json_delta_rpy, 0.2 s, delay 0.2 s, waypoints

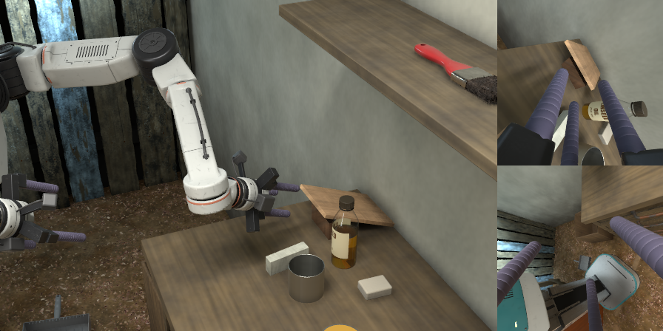R 422 -104 235, 9 80 -60, 97 -20 -11, 116. L 755 261 133, 39 78 -48, 63 16 76, 54. Camera 1154 -917 964, -33 79 -51, 93 36 -3

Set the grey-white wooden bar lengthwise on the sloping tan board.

{"right": {"position": {"x": 0.5, "y": -0.1, "z": -0.2}, "rotation": {"roll": 0.1, "pitch": 0.0, "yaw": 0.0}}, "left": {"position": {"x": -3.2, "y": -22.2, "z": 4.9}, "rotation": {"roll": -0.5, "pitch": 6.3, "yaw": -6.0}}}
